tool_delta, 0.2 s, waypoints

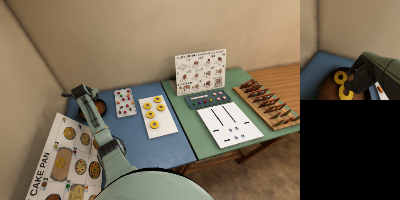R -411 695 605, -23 97 2, 5 -1 100, 9, tips 20 36 149, 21 76 151, 8 53 89, -13 48 79. Base. Camera 766, 0 74 67, 100 0 0

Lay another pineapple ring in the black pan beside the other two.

R464508465502499495499t500499500i500500500m500500500r500500500 B500500500
